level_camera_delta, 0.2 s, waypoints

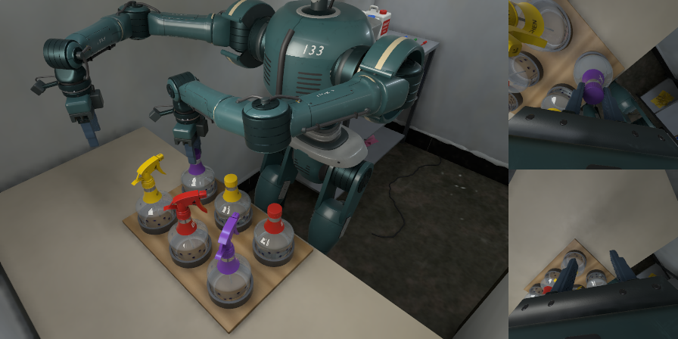R -413 494 716, -1 100 1, -28 -1 96, 60. L -173 590 748, 1 100 0, 21 -1 98, 32. Base. Camera 748, -1 65 76, 100 1 0

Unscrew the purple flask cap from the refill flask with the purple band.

R500500500 L500503498499444500468 B500500500
